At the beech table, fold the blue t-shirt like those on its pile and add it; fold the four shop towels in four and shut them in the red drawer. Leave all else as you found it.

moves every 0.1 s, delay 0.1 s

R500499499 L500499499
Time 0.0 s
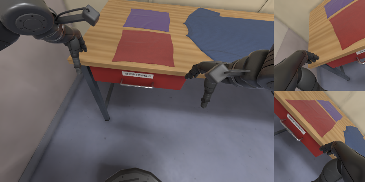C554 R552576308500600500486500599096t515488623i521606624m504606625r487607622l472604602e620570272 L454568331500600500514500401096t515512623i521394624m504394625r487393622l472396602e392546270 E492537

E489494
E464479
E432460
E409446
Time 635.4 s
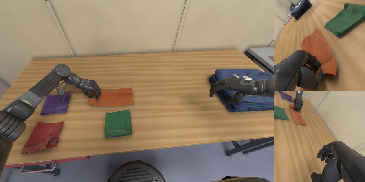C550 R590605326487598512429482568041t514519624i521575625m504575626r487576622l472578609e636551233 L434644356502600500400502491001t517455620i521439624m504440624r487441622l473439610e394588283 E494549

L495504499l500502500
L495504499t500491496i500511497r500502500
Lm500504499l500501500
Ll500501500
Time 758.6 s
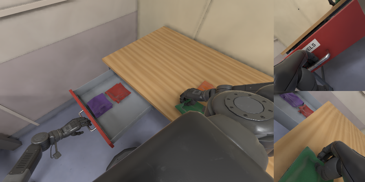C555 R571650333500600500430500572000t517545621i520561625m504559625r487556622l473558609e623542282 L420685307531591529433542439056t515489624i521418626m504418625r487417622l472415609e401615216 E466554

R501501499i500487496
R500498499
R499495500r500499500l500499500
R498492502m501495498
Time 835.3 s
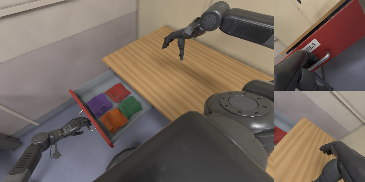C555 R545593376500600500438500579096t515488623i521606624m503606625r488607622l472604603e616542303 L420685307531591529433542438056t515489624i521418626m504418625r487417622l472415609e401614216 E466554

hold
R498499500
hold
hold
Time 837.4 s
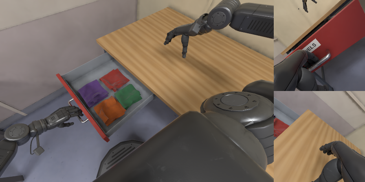C559 R551592367500600500438500579096t515488623i521606624m503606625r488607622l472604603e619528294 L425658299531591529433542439056t515489624i521418626m504418625r487417622l472415609e392602199 E466554

R499514500e496510499 L499500499e490511497
R500512499e497507499 Le492509498
R500509499e497505499 Le494507499
R500506499e498504499 L499500500
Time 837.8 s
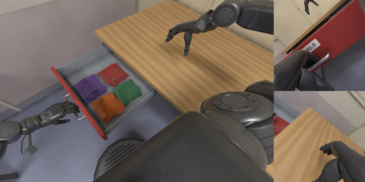C560 R554590364500600500439500579096t515488623i521606624m503606625r488607622l472604603e620525289 L428650295531591529433542439056t515489624i521418626m504418625r487417622l472415609e390599194 E466554

R499504499e498502500
R499501499 L500501500
hold
hold
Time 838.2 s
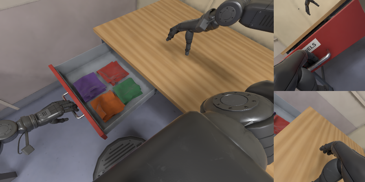C561 R554590363500600500439500579096t515488623i521606624m503606625r488607622l472604603e620523288 L429648295531591529433542439056t515489624i521418626m504418625r487417622l472415609e389598193 E466554

hold
L500500500
L501500501
L503500503
L505500504
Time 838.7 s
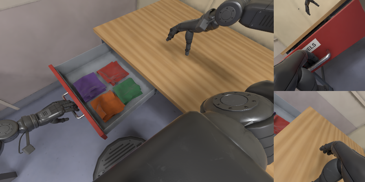C561 R554590363500600500439500579096t515488623i521606624m503606625r488607622l472604603e620523288 L429648295531591529433542439056t515489624i521418626m504418625r487417622l472415609e389599194 E466554

L508500507
L511500509
L513500512m500496501
L515500514m500495501
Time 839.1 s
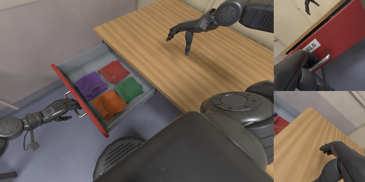C561 R554590363500600500439500579096t515488623i521606624m503606625r488607622l472604603e620523288 L432648298531591529433543439055t515489624i521418626m504421625r487417622l472415609e390600196 E466554

L517500515
L519500516m499494501
L519500517
L520500518m500494500
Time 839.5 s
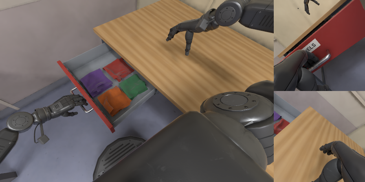C561 R554590363500600500439500579096t515488623i521606624m503606625r488607622l472604603e620523288 L439648304531591529433543439055t515489624i521418626m504419626r487417622l472415609e392602202 E466554

L520499518e505502521
L520499518m500495500
L519499518
L520499518
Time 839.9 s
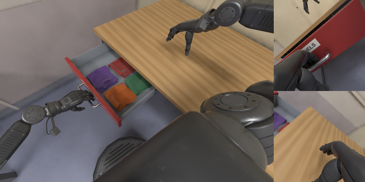C561 R554590363500600500439500579096t515488623i521606624m503606625r488607622l472604603e620523288 L446648311531591529433542439056t515489624i521418626m504418625r487417622l472415609e394603210 E466554

L520499518m500495500
L520499518
L519499517
L520499518
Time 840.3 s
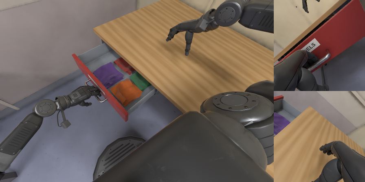C561 R554590363500600500439500579096t515488623i521606624m503606625r488607622l472604603e620523288 L454649318531591528433542439056t515489624i521418626m504417625r487417622l472415609e398605217 E466554

L520499518
L519499517
L517499515e508499519
L516499514m501496501
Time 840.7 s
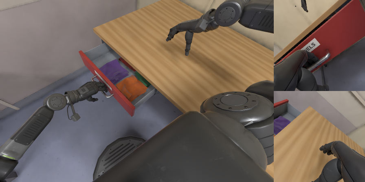C561 R554590363500600500439500579096t515488623i521606624m503606625r488607622l472604603e620523288 L461649325531591529433542439056t515489624i521418626m504417625r487417622l472415609e402606225 E466554

L514498512
L513498510
L510499508
L508499507500500500500m500497500
